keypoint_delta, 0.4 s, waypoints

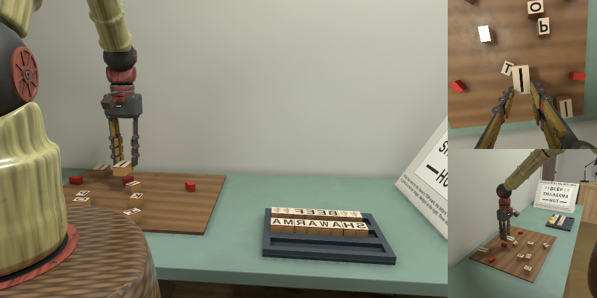R -271 296 1065, 0 100 1, -98 0 20, 33. Base. Camera 386, 0 25 97, 100 0 0

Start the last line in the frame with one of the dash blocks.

R617499402484500484516500513 B500500500
